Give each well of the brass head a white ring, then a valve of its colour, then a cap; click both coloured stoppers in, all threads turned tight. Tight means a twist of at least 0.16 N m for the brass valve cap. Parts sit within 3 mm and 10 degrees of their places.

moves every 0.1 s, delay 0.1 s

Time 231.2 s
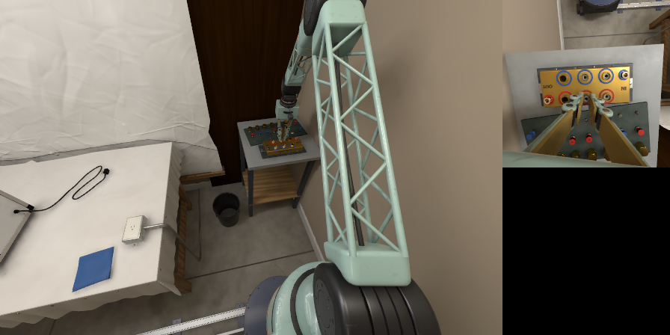C550 R550694476500600500400500500014e549523397

hold
hold
hold
hold
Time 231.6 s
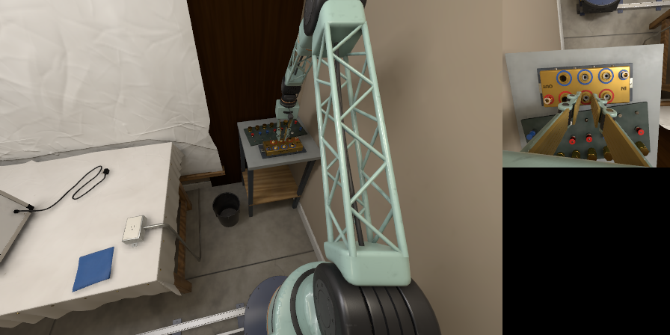C550 R550694476500600500400500500027e549523397

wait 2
R501494501
R503489505
R508491520
R513498535
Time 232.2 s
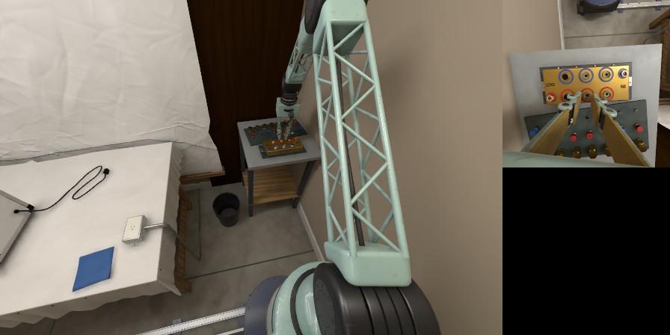C550 R552691480500600500400500500027e550523397

R517506546
R518510547
R516518540
R511523529
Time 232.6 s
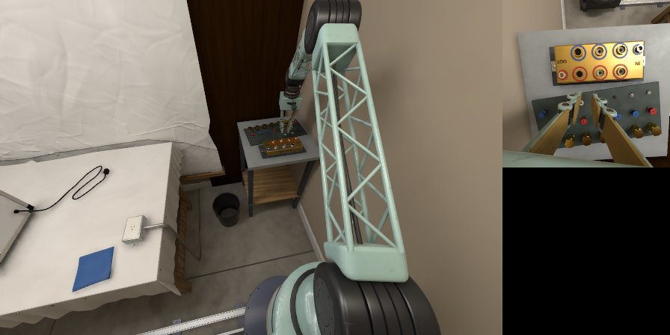C550 R559695498500600498400500500027e555540404

R506521515503499500500
R502516506
R500508501
hold
